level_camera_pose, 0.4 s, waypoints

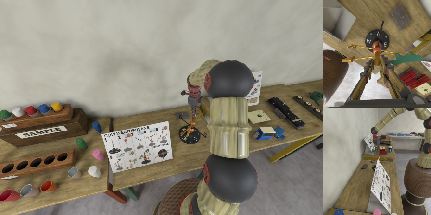R 233 715 582, 17 98 -13, 55 1 84, 23. Base. Camera 1741, 0 74 67, 100 0 0
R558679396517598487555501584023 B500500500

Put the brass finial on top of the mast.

R559679396504598479598500521038 B500501500
